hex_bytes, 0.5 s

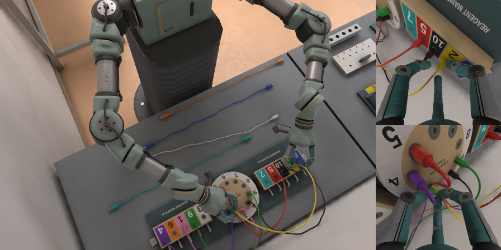R 155 968 50, 69 68 -25, 63 -73 -25, 7, tips 0 -15 147, 8 4 143, -10 4 143. L 391 967 208, -3 69 -73, 4 73 69, 34, tips 0 25 146, 21 -13 147, -21 -13 147. Base. Camera 1868, 0 94 35, 100 0 0

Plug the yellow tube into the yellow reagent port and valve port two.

800800800800800800FFF8008008008008008008008008007FD7FE7FA800800800BF68007D680F7B98367FA8368377F9800800800
